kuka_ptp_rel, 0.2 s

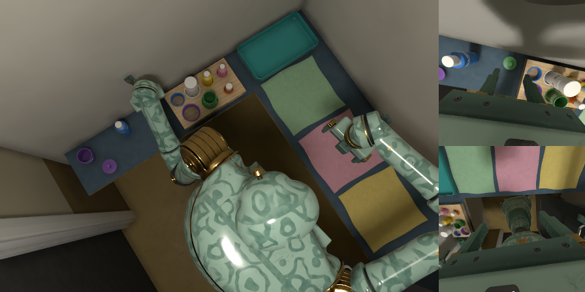R joints 119 12 -100 106 -95 95 -119, 348 5 412, 0 0 -100, 0 -100 0, 110. L joints -12 1 82 128 136 148 127, 45 559 164, 4 21 -98, 98 -19 0, 51. Torso joints 448. Base. Camera -31 123 1472, 11 11 -99, 73 -68 1

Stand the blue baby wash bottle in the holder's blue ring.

R: PTP_REL {A1 0.12, A2 0.00, A3 0.08, A4 -0.01, A5 0.07, A6 0.10, A7 -0.04}
L: PTP_REL {A1 -1.55, A2 -0.10, A3 7.06, A4 -2.32, A5 4.91, A6 -1.98, A7 -4.10}
L: GRIP(46.8)
SET_torso({t1 -0.9})
